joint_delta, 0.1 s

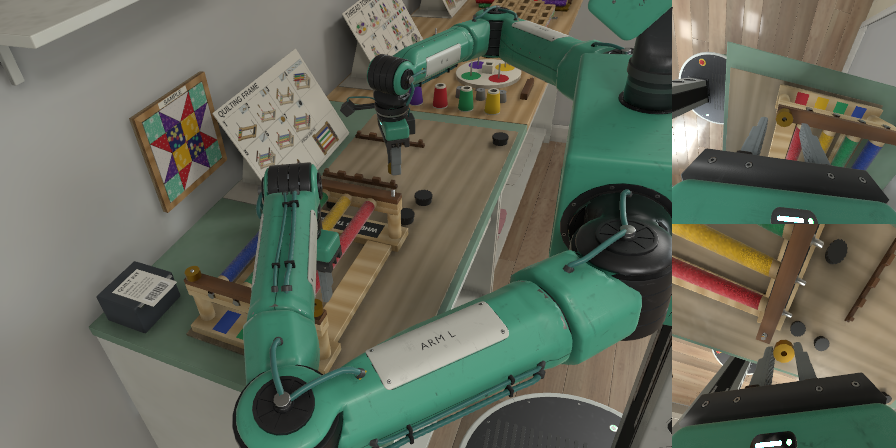R joints 86 51 -82 121 -90 96 -138, 488 -209 1016, 1 -1 -100, 47 -88 1, 29. L joints 87 48 -83 117 90 -95 158, 510 197 1018, 0 0 -100, 100 -2 0, 48. Torso joints 647. Base. Camera 159 780 1677, 35 -71 -61, -92 -37 -10

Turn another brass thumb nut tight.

R501436502482501504362471 L501498500499500499514500 B500500500
